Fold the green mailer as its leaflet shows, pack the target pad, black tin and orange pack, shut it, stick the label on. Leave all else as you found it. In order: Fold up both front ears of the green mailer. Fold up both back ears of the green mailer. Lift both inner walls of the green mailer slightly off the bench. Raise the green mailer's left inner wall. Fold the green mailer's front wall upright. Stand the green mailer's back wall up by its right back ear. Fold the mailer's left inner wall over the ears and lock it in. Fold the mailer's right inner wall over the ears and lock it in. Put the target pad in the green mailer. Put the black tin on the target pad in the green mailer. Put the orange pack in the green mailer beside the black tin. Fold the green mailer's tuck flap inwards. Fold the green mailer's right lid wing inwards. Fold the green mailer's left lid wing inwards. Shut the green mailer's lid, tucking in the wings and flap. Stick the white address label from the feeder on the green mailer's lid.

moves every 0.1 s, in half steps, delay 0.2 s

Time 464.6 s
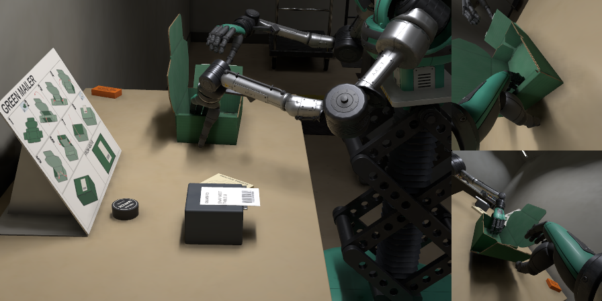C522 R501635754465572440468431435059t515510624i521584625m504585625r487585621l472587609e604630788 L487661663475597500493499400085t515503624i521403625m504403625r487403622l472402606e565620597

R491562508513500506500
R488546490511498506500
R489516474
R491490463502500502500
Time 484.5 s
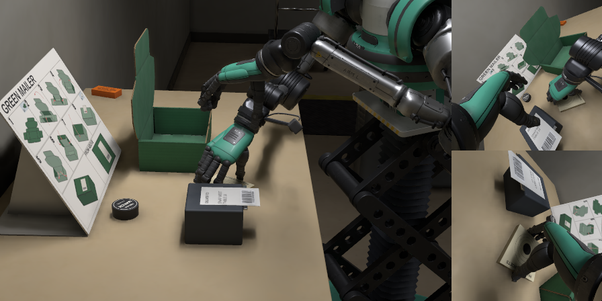C522 R499662588482597514437500422096t515488623i521602625m504599626r488598622l472595607e542633681 L503610565482598511582521447085t515503624i521403626m504403625r487403622l472402606e602598513

R488428513500494502500
R479424527502490502500
R470428543502488500500
R463440558500486500500e463472550
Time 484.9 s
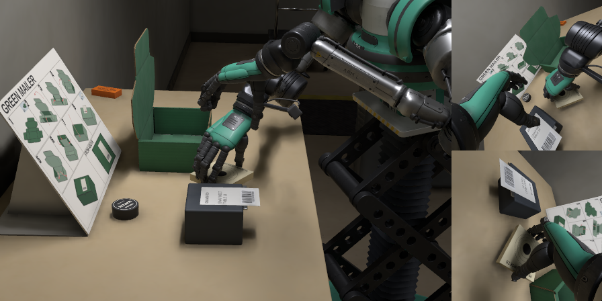C522 R497649590481597514440499420096t515488623i521602626m504599626r488598622l472595607e538630682 L503610565482598511582521447085t515503624i521403626m504403625r487403622l472402606e602598513

R456454576500484500500e467472572
R452468589500486500500e483480579
R453482595500486498500
R454496599500486498500
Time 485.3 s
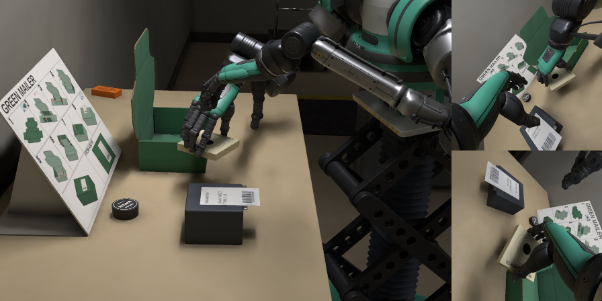C522 R488638605480597512448500414096t515488623i521602626m504599626r488598622l472595607e532625695 L503610565482598511582521447085t515503624i521403626m504403625r487403622l472402606e602597513

R454506599500488498500
R458516598500488498500
R462524595500488500500
R468534586500488500500
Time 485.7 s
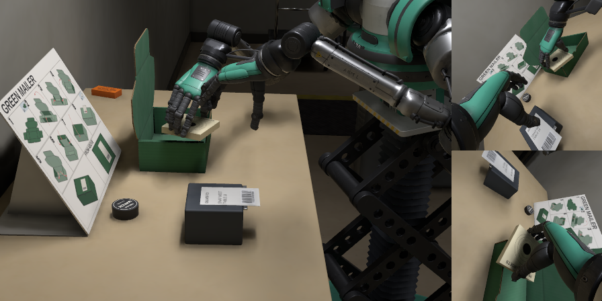C522 R478638626480598509457500410096t515488623i521602626m504599626r488598622l472595607e535623713 L503610565482598511582521447085t515503624i521403626m504403625r487403622l472402606e602597513

R479544569500488500500
R489550547500490502500
R496552521
R499552504
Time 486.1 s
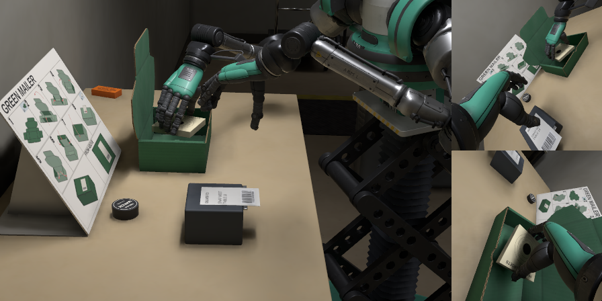C522 R472646643479598507466500406096t515488623i521602626m504599626r488598622l472595607e541622725 L503610566482598511582521447085t515503624i521403626m504403625r487403622l472402606e602597513

R500546498
R500538500
R502528500
R502520500
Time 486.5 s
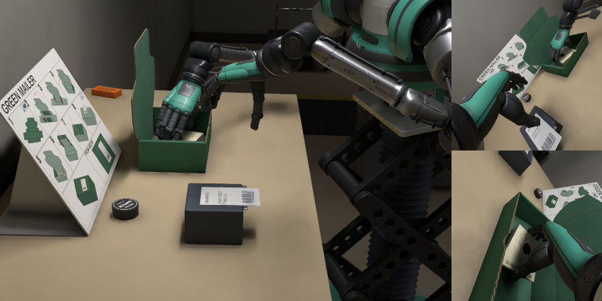C522 R472657644478597507467500406096t515488623i521602626m504599626r488598622l472595607e544624725 L503610565482598511582521447085t515503624i521403626m504403625r487403622l472402606e602597513

hold
hold
hold
hold
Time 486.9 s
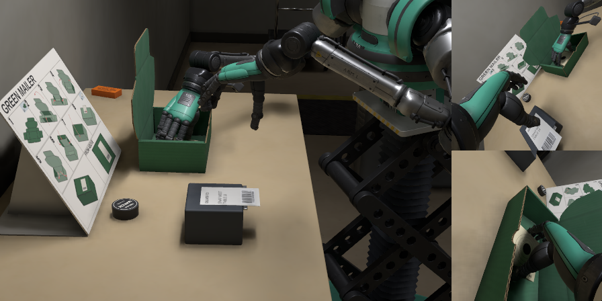C522 R472661645479597507467500406096t515488623i521602626m504599626r488598622l472595607e545625725 L503610565482598511582521447085t515503624i521403626m504403625r487403622l472402606e602597513

Rt499515504i499495502m500491500 L473518499496504501500
Rt500506502i500498501m500497500r500499500 L443536499494506499500
R498498500t501500500i500501500m500501500r500501500 L420550499490508500500
R498496500t500499500i500502499m500502500r500502500l500501499 L410558499488510500500
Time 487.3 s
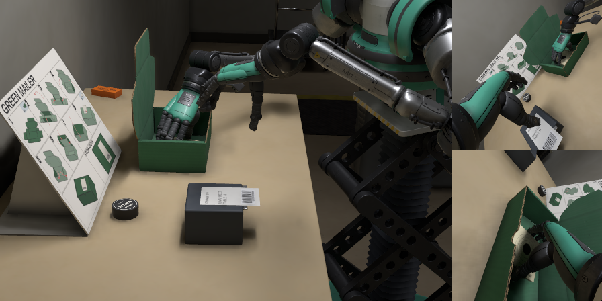C522 R472660645478597507467500406096t515488623i521602626m504599626r488598622l472595607e545625725 L499613565482598510581520445085t515503624i521403626m504403625r487403622l472402606e596602516

Rt500499499i500502499m500502500r500503500l500502499 L406560498486512501500
R502494500t500498499i500503499m500502500r500503500l500503499 L406560498486512501500
R502480502t500495498i500510496m500506500r500506500l500505498 L406560498484512501500
R500464502t500496498i500509496m500508498r500510498l500509495 L404558497484512503500
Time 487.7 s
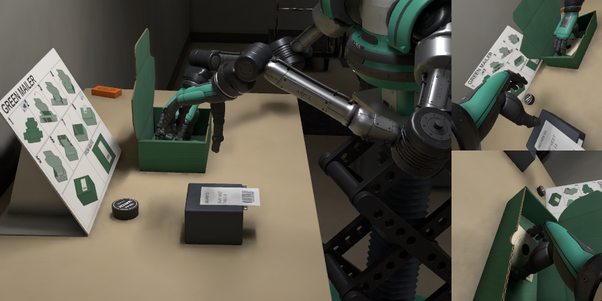C522 R472660644478597507467500406096t515486622i521601626m504601626r488600622l472596606e544625725 L480626564484599503576514437085t515503624i521403626m504403625r487403622l472402606e578608525

R500458502498500498500t500499499i500505497 L405558496484512503500
R503456506496502499500l500506496 L412560497482514503500
R512452520492506500500t501502500l500503498 L430558497482514503500
R523448536485510497500t500501501 L451552499484512501500
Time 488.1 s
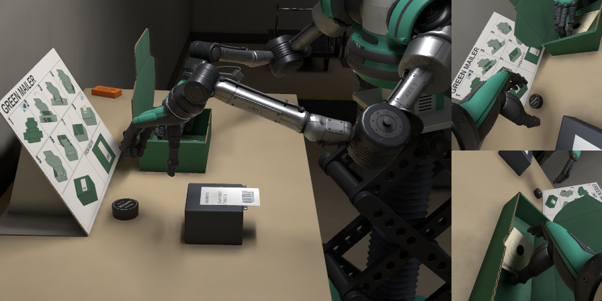C522 R472652645479598506467499406096t516483621i521605624m504609624r488610620l472604602e543623726 L459639564484598493570506429085t515503624i521403626m504403625r487403622l472402606e561608537

R534450559481512498500 L475530499490506502500
R541454575479512498500 L494510499496502503500
R547462583479510498500
R549466584481510498500e589450580
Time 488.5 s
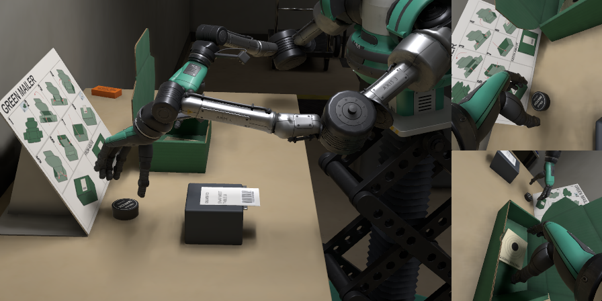C522 R477642654480598496460488409096t516484622i521605624m504610624r488610620l473605602e553618740 L450648563483597486564500423085t515503624i521403626m504403625r487403622l472402606e554607544

R549470582483510497500e597468558
R547474583483508497500e604496531
R545476585483508495500e607520504
R546476587483510495500
